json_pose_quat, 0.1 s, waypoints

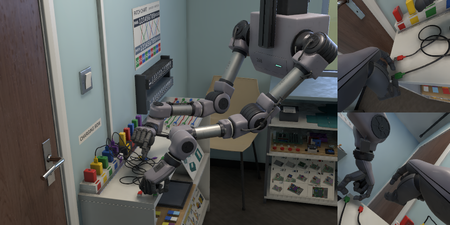R 681 19 127, 59 57 -57, 28 52 81, 7, tips 21 28 125, 22 66 125, 5 34 76, -11 32 67, -26 33 61. L 685 131 9, 2 -1 -100, -99 16 -2, 12, tips 15 -27 109, 23 -66 110, 5 -44 74, -11 -40 66, -27 -38 60. Base. Camera 1202 1315 785, -41 -84 -34, -89 45 -3
{"right": {"position": [0.681, 0.019, 0.127], "rotation": [0.220, 0.272, 0.843, 0.408], "gripper": 0.007, "thumb": [0.021, 0.028, 0.125], "index": [0.022, 0.066, 0.125], "middle": [0.005, 0.034, 0.076], "ring": [-0.011, 0.032, 0.067], "little": [-0.026, 0.033, 0.061]}, "left": {"position": [0.685, 0.131, 0.009], "rotation": [0.006, -0.647, 0.763, -0.008], "gripper": 0.012, "thumb": [0.015, -0.027, 0.109], "index": [0.023, -0.066, 0.110], "middle": [0.005, -0.044, 0.074], "ring": [-0.011, -0.040, 0.066], "little": [-0.027, -0.038, 0.060]}, "base": [0.000, 0.000, 0.000]}

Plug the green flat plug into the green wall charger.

{"right": {"position": [0.682, 0.020, 0.128], "gripper": 0.008, "thumb": [0.022, 0.027, 0.124], "middle": [0.005, 0.034, 0.077], "ring": [-0.010, 0.032, 0.068], "little": [-0.026, 0.032, 0.062]}, "left": {"position": [0.685, 0.131, -0.002], "rotation": [0.007, -0.650, 0.760, -0.009], "gripper": 0.011, "middle": [0.005, -0.044, 0.075], "ring": [-0.011, -0.040, 0.067]}}
